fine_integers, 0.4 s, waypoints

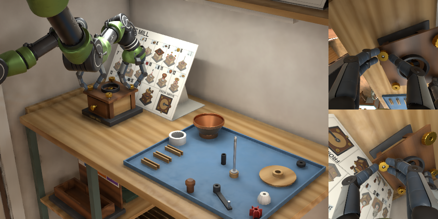R 608 64 124, -14 6 -99, -89 43 15, 16, tips 0 -19 144, 12 14 145, -12 16 146. L 498 175 124, -14 6 -99, 89 -43 -15, 21, tips 0 21 145, 12 -16 147, -12 -19 147. Base. Camera -571 -1283 880, 64 63 -44, 70 -72 -3
60832,6400,12442,16182,-25883,-1876,1632,0,-1863,14436,1152,1359,14535,-1152,1600,14573,49787,17518,12426,-25571,-15977,1247,2111,0,2073,14531,1152,-1605,14657,-1151,-1891,14682,0,0,0

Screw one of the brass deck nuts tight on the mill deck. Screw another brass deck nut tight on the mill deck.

60752,6304,12461,6798,-30224,-2152,92,0,-1420,14344,1151,1347,14460,-1151,1356,14491,49755,17436,12445,-29230,-6689,516,18,0,1489,14300,1152,-1205,14436,-1151,-1364,14447,-3,4,4
